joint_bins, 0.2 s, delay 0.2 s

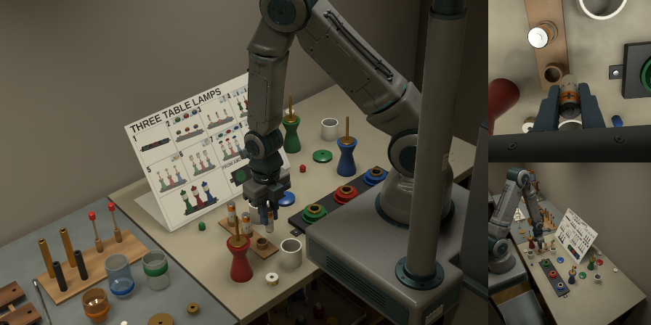R joints -31 38 -4 135 20 8 9, 364 160 870, 0 0 -100, 0 -100 0, 20. Torso joints 607. Base. Camera -610 907 1899, 67 -47 -57, -62 -78 -7

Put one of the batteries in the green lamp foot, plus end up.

158 122 131 137 117 125 111 24 128 128 128 128
